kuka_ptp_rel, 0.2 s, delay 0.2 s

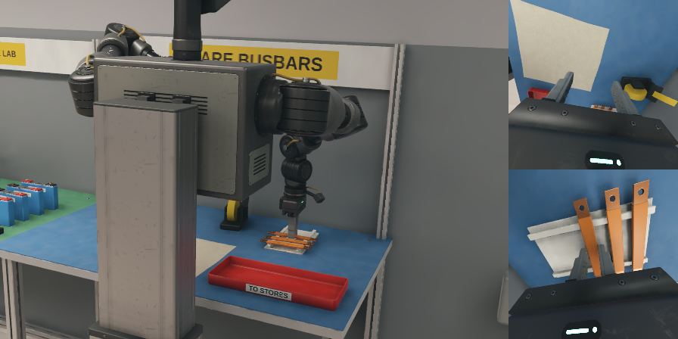R joints 83 5 -119 67 -60 4 64, 569 -102 907, 0 0 -100, -100 -3 0, 20. L joints 110 28 -116 127 -67 4 96, 420 201 1092, 0 0 -100, 100 0 0, 70. Torso joints 881. Base. Camera -1039 -588 1514, 91 35 -23, 37 -93 4

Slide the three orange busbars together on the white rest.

R: PTP_REL {A1 1.03, A2 1.76, A3 1.31, A4 5.33, A5 -1.23, A6 -1.94, A7 2.71}
R: GRIP(0.0)
L: PTP_REL {A1 0.05, A2 0.01, A3 0.02, A4 0.14, A5 -0.01, A6 -0.02, A7 0.12}
